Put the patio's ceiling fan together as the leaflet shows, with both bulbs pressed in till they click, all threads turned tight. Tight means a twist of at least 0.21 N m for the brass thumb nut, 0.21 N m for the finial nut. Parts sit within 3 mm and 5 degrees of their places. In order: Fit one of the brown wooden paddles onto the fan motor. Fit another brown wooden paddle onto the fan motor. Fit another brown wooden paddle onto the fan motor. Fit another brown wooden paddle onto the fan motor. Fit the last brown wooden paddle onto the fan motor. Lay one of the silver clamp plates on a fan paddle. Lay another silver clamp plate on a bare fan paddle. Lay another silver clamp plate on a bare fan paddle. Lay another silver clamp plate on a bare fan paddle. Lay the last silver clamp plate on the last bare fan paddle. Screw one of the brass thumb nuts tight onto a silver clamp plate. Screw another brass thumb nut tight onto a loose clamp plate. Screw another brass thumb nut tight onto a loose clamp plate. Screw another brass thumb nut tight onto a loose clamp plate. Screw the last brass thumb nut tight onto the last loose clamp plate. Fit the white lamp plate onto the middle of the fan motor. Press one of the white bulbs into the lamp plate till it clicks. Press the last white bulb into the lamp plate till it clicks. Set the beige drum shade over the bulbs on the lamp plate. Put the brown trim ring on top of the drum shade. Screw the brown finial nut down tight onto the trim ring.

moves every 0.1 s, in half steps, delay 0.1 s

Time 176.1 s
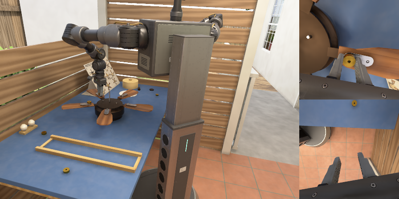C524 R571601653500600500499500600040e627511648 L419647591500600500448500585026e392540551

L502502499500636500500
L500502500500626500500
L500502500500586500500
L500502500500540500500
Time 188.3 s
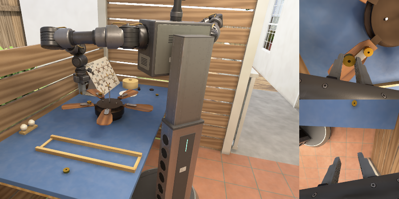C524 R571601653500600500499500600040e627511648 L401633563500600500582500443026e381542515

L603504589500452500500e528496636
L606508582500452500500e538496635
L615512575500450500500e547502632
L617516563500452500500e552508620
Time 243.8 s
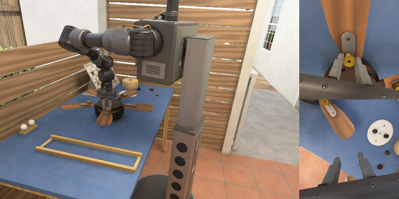C524 R486601629500600500443500582040e535511657 L442646531500600500406500534026e408539497

L499502498500636500500
L499502498500634500500e499500498
L497502499500634500500
L497502499500636500500
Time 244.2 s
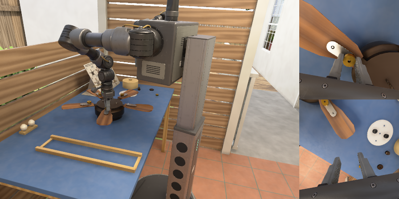C524 R486601628500600500443500582040e535511657 L442646531500600500467500594026e408538498

L497502499500628500500
L497502499498588501500
hold
hold
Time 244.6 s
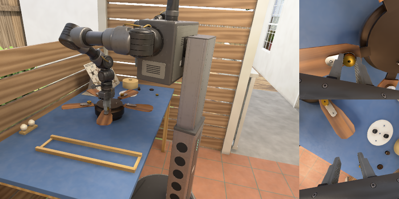C524 R486601628500600500443500582040e535511657 L442646530500600500544500590026e408536499

hold
L497502499500450500510
L497502499500402500500
L497502499498368501500
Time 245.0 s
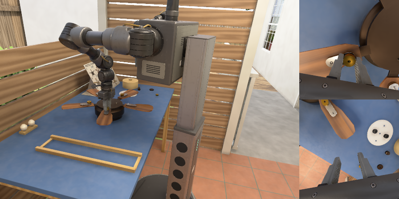C524 R486601629500600500443500582040e535511657 L442646530500600500531500595026e408537498

L499502498500364500500
L500502500500364500500
L502502499500364500500
L501502502500366500500
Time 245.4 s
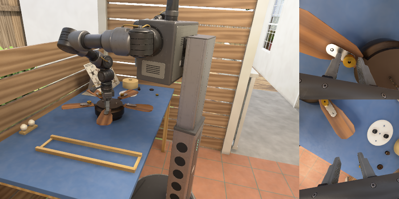C524 R485601628500600500443500582040e535511657 L442646530500600500456500590036e407541495

L500504500500366500500e499520492
L500502500500364500500
L500502500500364500500
L502502499500364500500
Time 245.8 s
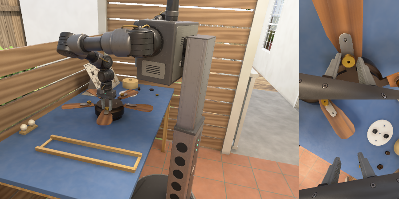C524 R486601628500600500443500582040e535511657 L441646530500600500403500523036e406546492

L500502500500364500500
L499502498498364501500
L498502501498366501500e499516492
L500504500500364500500e501498502
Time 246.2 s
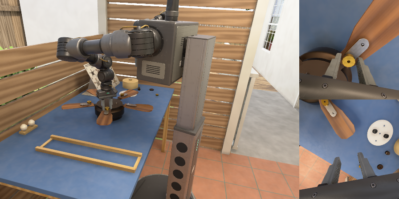C524 R486601628500600500443500582040e535511657 L442646530500600500421500438036e405551489

L500502500501366502500
L502502499501366502500e500502500
L502502499500366500500e501498502
L500502500500364500500e499490503
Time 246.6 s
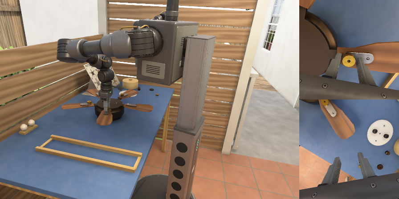C524 R486601628500600500443500582040e535511657 L442646530500600500509500400036e406552489

L500502500500366500500
L500502500500364500500e501498502
L500502500500364500500e501498502
L500500500500364500500
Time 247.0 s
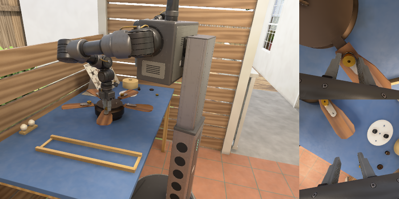C524 R486601628500600500443500582040e535511657 L442647530500600500576500435036e406552489

L502502499500366500500e500500500
L500502500500366500500e499492503
L500502500500382500479
L500502500500464500500
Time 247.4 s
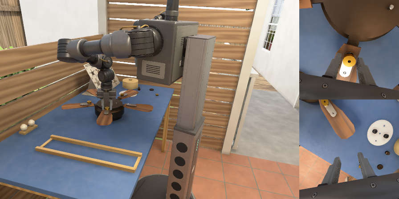C524 R486601628500600500443500582040e535511657 L442646530500600500598500519036e406551490

L499502498500556500500e499486504
L500502500500618500500
L499502498500634500500
L499502498500634500500e499472511
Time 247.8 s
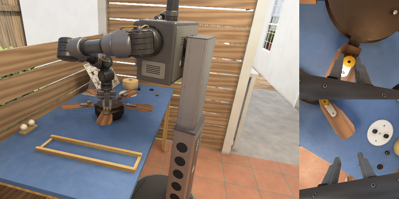C524 R486601628500600500443500582040e535511657 L442646531500600500600500496025e406549491

L499502498500636500500
L499502498500636500500
L499502498498636501500
L499502498500634500500e507472519
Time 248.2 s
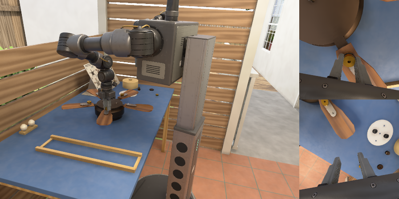C524 R486601629500600500443500582040e535511657 L442646531500600500568500427025e406545493

L499502498500634500500
L499502498500636500500
L499502498500636500500e508474518
L499502498500636500500e506484513
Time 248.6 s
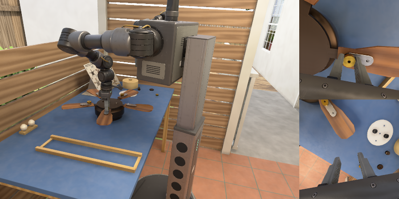C524 R486601629500600500443500582040e535511657 L442646531500600500486500401025e407541496

L499502498500636500500e501492504
L499502498500634500500
L499502498500634500500e500500500
L499502498500634500500
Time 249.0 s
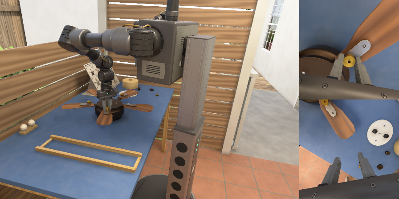C524 R486601629500600500443500582040e535511657 L442646531500600500414500449025e408539497

L499502498500636500500e500498500
L499502498500638500500e499502498
L499502498500636500500
L499502498500634500500e499502498
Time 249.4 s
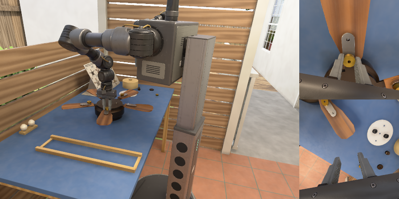C524 R486601629500600500443500582040e535511657 L442647531500600500406500534025e408538498

L499502498500634500500
L499502498500634500500e500496500
L499502498500638500500e499504496
L499502498500636500500
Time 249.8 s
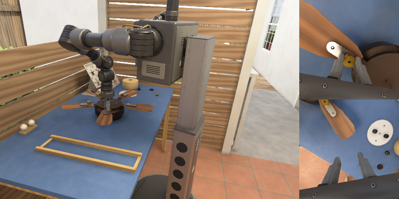C524 R486601629500600500443500582040e535511657 L442647531500600500467500594025e408538498

L499502498500628500500
L499502498500586500500
L499502498500538500500
hold
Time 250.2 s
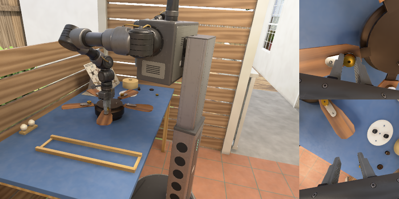C524 R486601629500600500443500582040e535511657 L442647531500600500546500589025e408537498

hold
L499502498500452500512
L499502498500402500500
L499502498500368500500
